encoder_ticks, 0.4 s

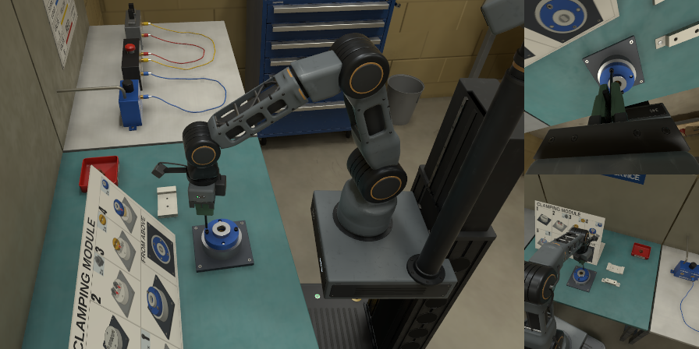R joints -12 14 108 0 58 -165, 466 83 148, 0 0 -100, -6 -100 0, 5. Torso joints 505. Base. Camera 390 777 903, -5 -73 -68, -100 3 4
1916,2204,3281,2046,2707,169,5,505,0,0,2048

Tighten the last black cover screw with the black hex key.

1916,2207,3282,2045,2703,129,0,505,0,0,2048
